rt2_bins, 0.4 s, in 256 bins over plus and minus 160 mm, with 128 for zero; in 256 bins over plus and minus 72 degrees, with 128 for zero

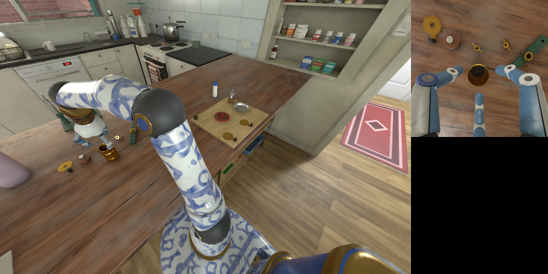R 594 108 120, 31 3 -95, -25 -96 -11, 68, tips 0 -42 147, 37 21 147, -37 21 147. Base. Head -46 46. Camera -4 93 556, 48 -50 -72, -72 -69 0

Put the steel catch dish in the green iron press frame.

0 126 98 152 127 128 130 176 128 138 129 119 123 128 137 122 128 128 128 128 128 128
